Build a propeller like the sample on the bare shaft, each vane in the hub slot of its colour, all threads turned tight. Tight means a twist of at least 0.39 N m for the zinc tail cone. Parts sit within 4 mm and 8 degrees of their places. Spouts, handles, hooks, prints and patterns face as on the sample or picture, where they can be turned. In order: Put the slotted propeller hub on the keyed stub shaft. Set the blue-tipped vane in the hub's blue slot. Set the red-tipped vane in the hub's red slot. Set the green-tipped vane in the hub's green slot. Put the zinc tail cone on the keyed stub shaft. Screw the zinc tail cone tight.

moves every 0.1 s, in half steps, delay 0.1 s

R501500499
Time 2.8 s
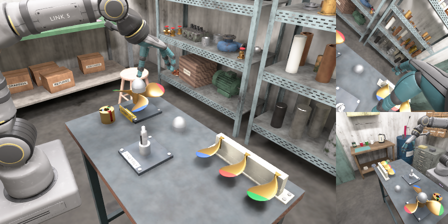C532 R492567412500600500587500550080t513490603i518589604m503590605e397538379

R503494500
R503480500e500482500
R501462501e500464500
R500452500e500450500
R500454500e499448499
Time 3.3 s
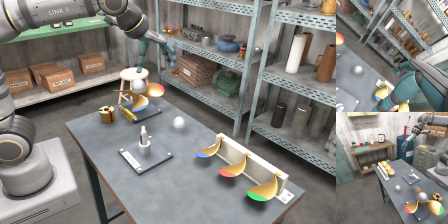C532 R492564413500600500587500550080t513490603i518589604m503590605e397536379

R501466499e500462500
hold
hold
hold
hold
B500495501
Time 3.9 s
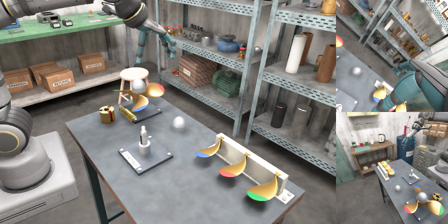C532 R492557412500600500587500550080t513490603i518589604m503590605e397529379

B501486503
B503474506
B504463508
B505454510
B506446511
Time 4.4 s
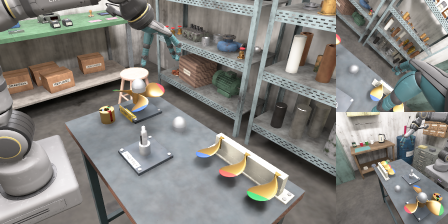C532 R497557406500600500586500551080t513490603i518589604m503590605e402529372

B507440513
B507435514
B508433515
B508432515
B507433515
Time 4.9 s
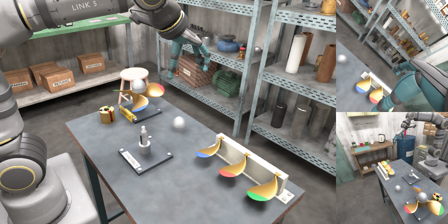C532 R514557386500600500583500555080t513490603i518589604m503590605e422529347

B507437514
B506442512
B505449511
R500500503 B504457510
B504467507
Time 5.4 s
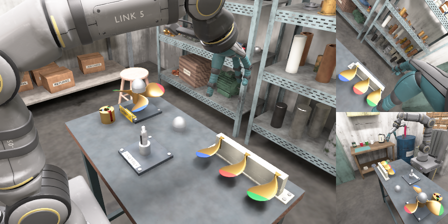C532 R534557366500600500581500559080t513490603i518589604m503590605e442529323

B503478505
B501489502
hold
hold
hold
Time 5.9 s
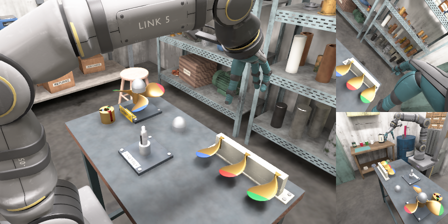C532 R540557360500600500580500561080t513490603i518589604m503590605e449529315

hold
hold
hold
R493506513500496500500t500501500i500499500m500499500
R482514530500490500500t500505501i500495501m500495500
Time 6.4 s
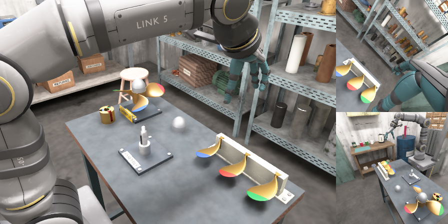C532 R539557360500600500580500560080t513490603i518589604m503590605e449529315

R468526564500482500500t500504501i500494501
R454536592500474500500t500504501m500495500
R436544608500468500500t500506501i500497501m500499500
R417548610500466500500t500513501i500493501m500498500
R403550607500464500500t500503500i500498500
